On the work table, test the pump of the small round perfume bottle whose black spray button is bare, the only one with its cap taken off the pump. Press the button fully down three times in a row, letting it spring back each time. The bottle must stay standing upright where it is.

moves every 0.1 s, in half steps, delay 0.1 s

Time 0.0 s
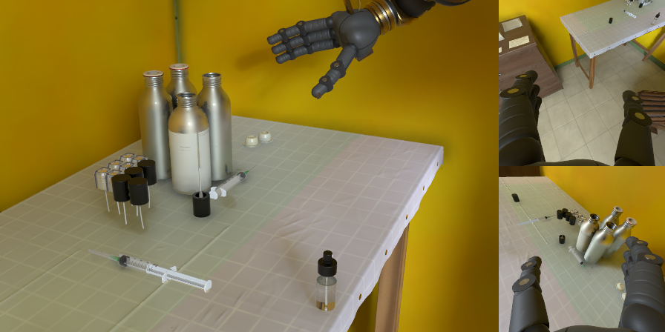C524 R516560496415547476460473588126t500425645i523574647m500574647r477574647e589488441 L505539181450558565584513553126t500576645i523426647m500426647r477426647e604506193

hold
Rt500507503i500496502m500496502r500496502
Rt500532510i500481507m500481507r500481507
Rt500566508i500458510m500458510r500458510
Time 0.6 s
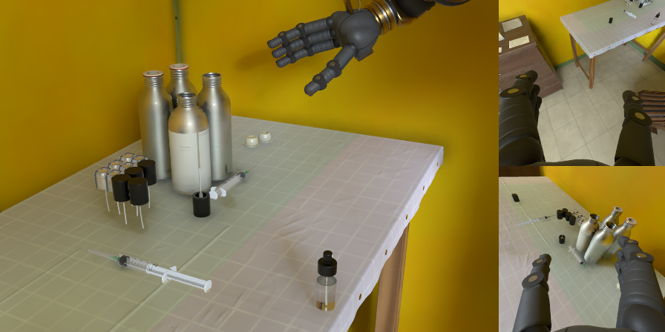C524 R516560496415547476460473588090t500449654i523557653m500557653r477557653e589488441 L505539181450558565584512553126t500576645i523426647m500426647r477426647e604506193

Ri500470499m500470499r500470499
Rt500530484i500493500m500493500r500493500
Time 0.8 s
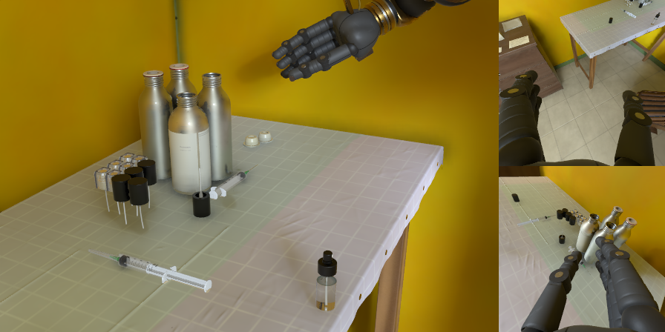C524 R516560496415547476460473588001t500505650i523524657m500524657r477524657e589488441 L505539181450558565584512553126t500576645i523426647m500426647r477426647e604506193

Rt500513492i500498499m500489499r500498499
Rt500507494i500495492m500476490r500495492
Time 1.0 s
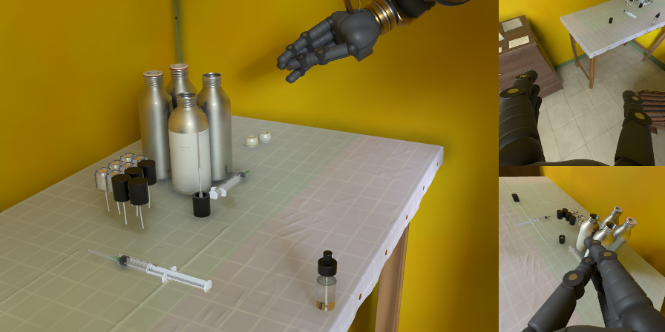C524 R516560496415547476460473588000t500519644i523513656m500529658r477513656e589488441 L505539181450558565584512553126t500576645i523426647m500426647r477426647e604506193

Rt500492500i500492475m500474473r500492475
Rt500485499i500498458m500482457r500498458
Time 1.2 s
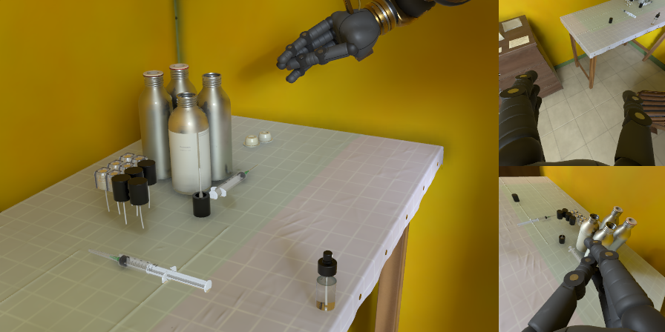C524 R516560496415547476460473588000t500517645i523507652m500526656r477507652e589488441 L505539181450558565584512553126t500576645i523426647m500426647r477426647e604506193

Rt500485499i500505464m500487459r500505464
Rt500482502i500509477m500487468r500509477
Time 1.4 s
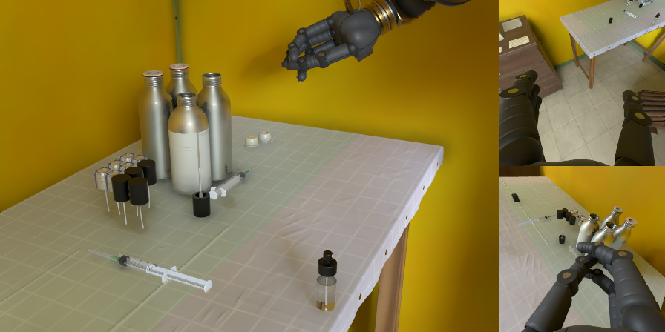C524 R516560496415547476460473588000t500516641i523502632m500527645r477502632e589488441 L505539181450558565584512553126t500576645i523426647m500426647r477426647e604506193

Rt500492500m500497483
Rt500494501m500501494
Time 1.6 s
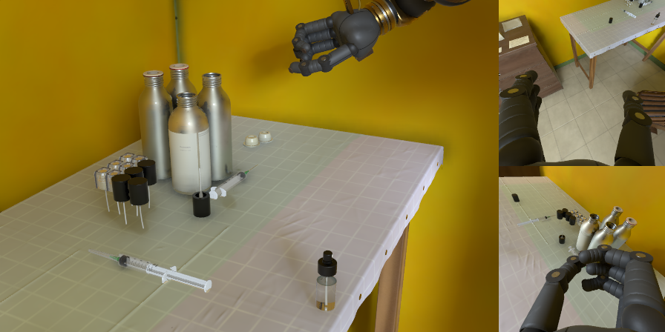C524 R516560496415547476460473588000t500504644i523508612m500512616r477508612e589488441 L505539181450558565584513553126t500576645i523426647m500426647r477426647e604506193

Rt500499499i500502499m500500496r500502499
R497500495506496501500m500499498
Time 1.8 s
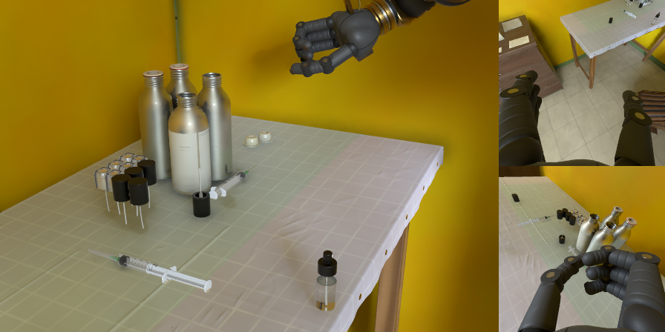C524 R516560496415547476460473588000t500500644i523510609m500513610r477510609e589488441 L505539181450558565584513553126t500576645i523426647m500426647r477426647e604506193

R490504486516488503500t500500501
R486506475524482502500m500499499
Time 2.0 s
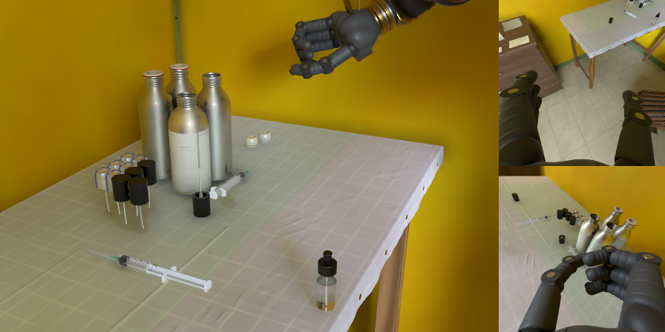C524 R515561495415547475458469585000t500500644i523511609m500513609r477511609e590487441 L504540181450558565584512553126t500576645i523426647m500426647r477426647e604506193

R483508471528480503500
R480508464528480501500m500499499 L502498500
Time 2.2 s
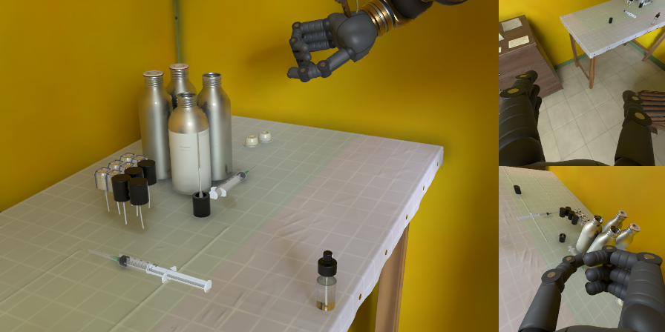C524 R515561493416549475454463581000t500499644i523511609m500512609r477511609e592486442 L504540181450558565584512553126t500576645i523426647m500426647r477426647e604506193

R471510457528478501500t500501500 L500500498
R466512450530476501500 L500500498
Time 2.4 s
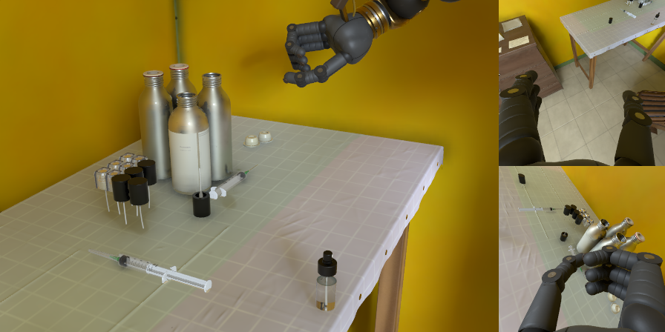C524 R512563488419552473447453570000t500499645i523511609m500512608r477511609e594480445 L505539182450558565584513553126t500576645i523426647m500426647r477426647e604506193

R466512450532478501500
R470512450532478501500
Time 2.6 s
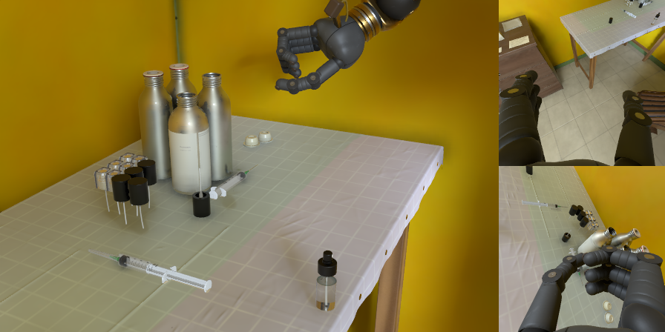C524 R508564482421554472441444559000t500500645i523511609m500512608r477511609e594477446 L505540181450558565584512553126t500576645i523426647m500426647r477426647e604506193

R470514448530478501500
R470512448530480501500 L500498502
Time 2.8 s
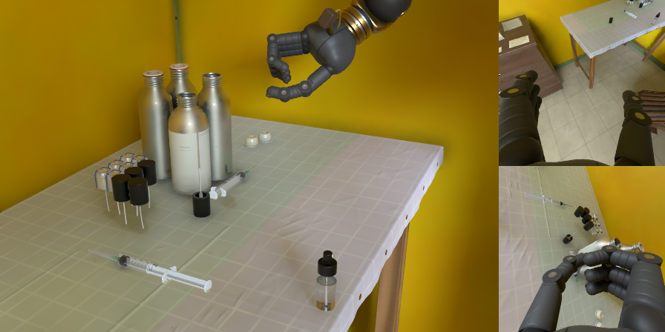C524 R504566477423557473437438546000t500500645i523511609m500512608r477511609e593474447 L505540181450558565584512553126t500576645i523426647m500426647r477426647e604506193

R469512446533480499500
R467512444533482499500
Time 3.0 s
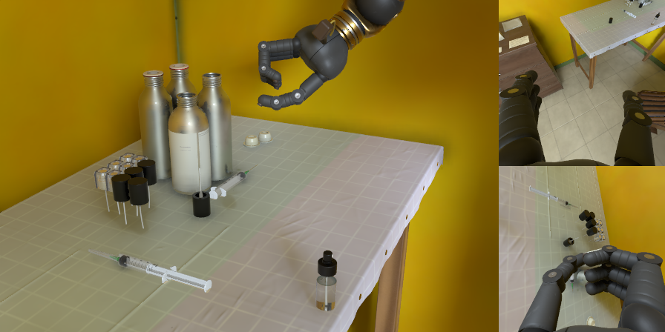C524 R501567472424559473435434537000t500500645i523511609m500512608r477511609e593473448 L505539181450558565584513553126t500576645i523426647m500426647r477426647e604506193

R465512441532482501500
R469512442535482500500
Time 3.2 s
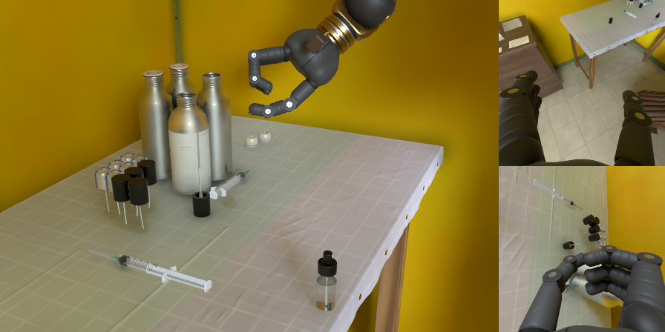C524 R497569465426564477432429520000t500500645i523511609m500512608r477511609e590469448 L504539181450558565584512553126t500576645i523426647m500426647r477426647e604506193

R469510442535484500500
R473508443535484498500
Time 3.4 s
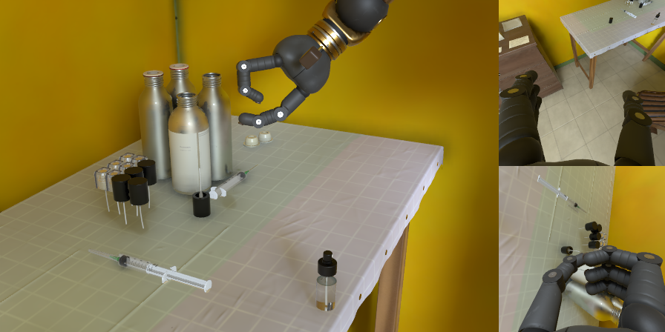C524 R493570458428566480431427506000t500500645i523511609m500512608r477511609e589468448 L504539181450558565584512553126t500576645i523426647m500426647r477426647e604506193

R475506443535486498500
R481506442535486498500
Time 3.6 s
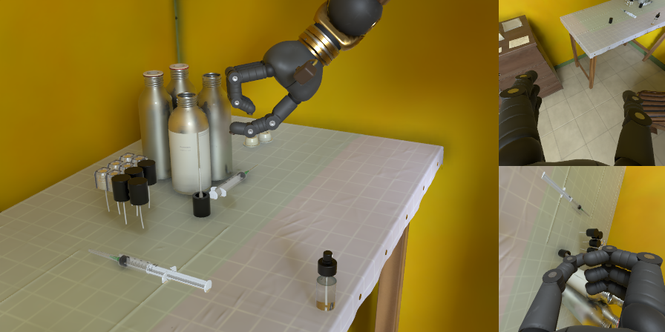C524 R491571454429569484431428495000t500500645i523511609m500512608r477511609e588468449 L504539181450558565584513553126t500576645i523426647m500426647r477426647e604506193

R486504441535486498500
R492500442535486496500
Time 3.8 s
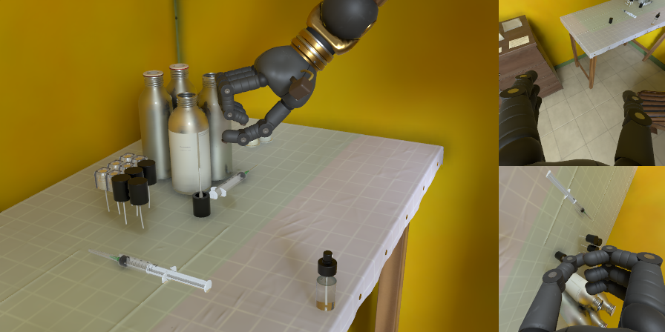C524 R489572447430571490431430482000t500500645i523511609m500512608r477511609e587468448 L504539181450558565584512553126t500576645i523426647m500426647r477426647e604506193

R498500443534486494500
R505498444534486492500
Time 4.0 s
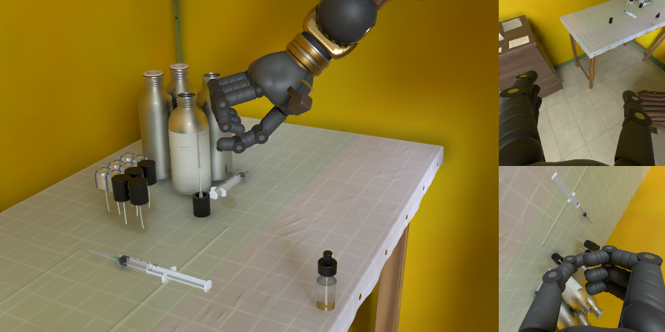C524 R487572441432573496431434469000t500500645i523511609m500512608r477511609e587469448 L504539181450558565584512553126t500576645i523426647m500426647r477426647e604506193

R514498443533486487500
R519498446531486485500
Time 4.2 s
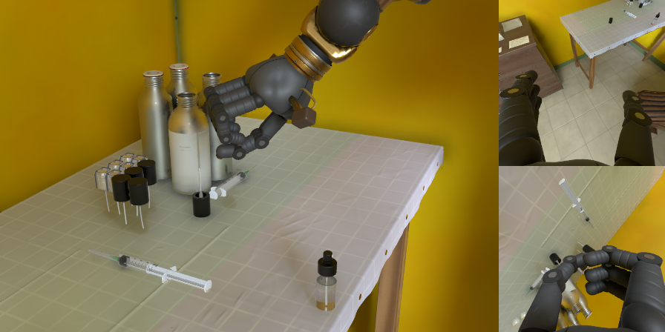C524 R488573435434575502431441457000t500500645i523511609m500512608r477511609e588471448 L504539181450558565584512553126t500576645i523426647m500426647r477426647e604506193

R525498447529484483500
R531498448529482483500
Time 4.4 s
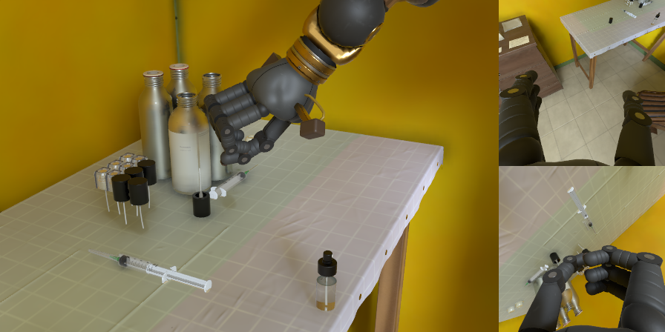C524 R490572429438578508431451447000t500500645i523511609m500512608r477511609e589473447 L504539181450558565584512553126t500576645i523426647m500426647r477426647e604506193

R535498451527482482500
R538498454526480480500
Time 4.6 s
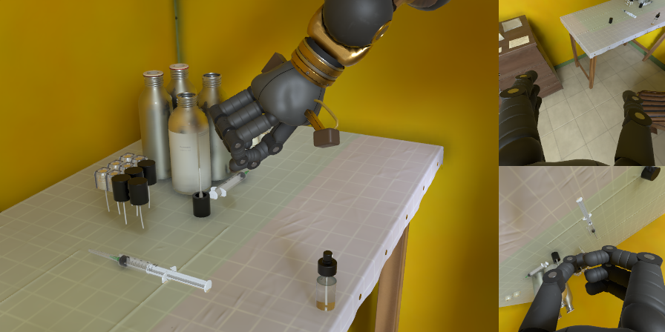C524 R494572422444582514433465435000t500500645i523511609m500512608r477511609e592478446 L504539181450558565584512553126t500576645i523426647m500426647r477426647e604506193

R540498454524480478500
R542498454522480477500
